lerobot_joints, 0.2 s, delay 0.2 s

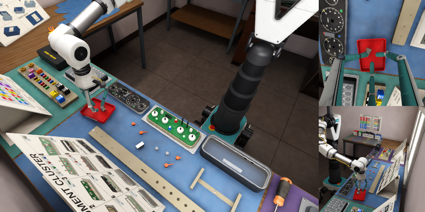R joints 69 57 -83 60 -95 74 -159, 589 -467 48, 1 0 -100, 94 -33 1, 29, tips 0 -21 199, 18 10 199, -18 11 199. Torso joints 396. Base. Camera 811 62 684, -49 -38 -79, -62 78 0
{"j1.pos": 69.4, "j2.pos": 57.5, "j3.pos": -83.1, "j4.pos": 59.9, "j5.pos": -94.7, "j6.pos": 73.8, "j7.pos": -158.5, "grip.pos": 16, "thumb_x.pos": 0.0, "thumb_y.pos": -20.7, "thumb_z.pos": 199.4, "index_x.pos": 17.6, "index_y.pos": 10.0, "index_z.pos": 199.3, "middle_x.pos": -18.0, "middle_y.pos": 11.0, "middle_z.pos": 198.9, "t1.pos": 396.4, "forward.pos": 0.0, "left.pos": 0.0, "turn_left.pos": 0.0}

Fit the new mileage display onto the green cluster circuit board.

{"j1.pos": 69.8, "j2.pos": 57.5, "j3.pos": -83.0, "j4.pos": 59.9, "j5.pos": -94.7, "j6.pos": 74.4, "j7.pos": -158.5, "grip.pos": 17, "thumb_x.pos": 0.0, "thumb_y.pos": -20.6, "thumb_z.pos": 199.5, "index_x.pos": 17.9, "index_y.pos": 10.0, "index_z.pos": 199.4, "middle_x.pos": -18.2, "middle_y.pos": 10.9, "middle_z.pos": 198.9, "t1.pos": 396.3, "forward.pos": 0.0, "left.pos": 0.0, "turn_left.pos": 0.0}
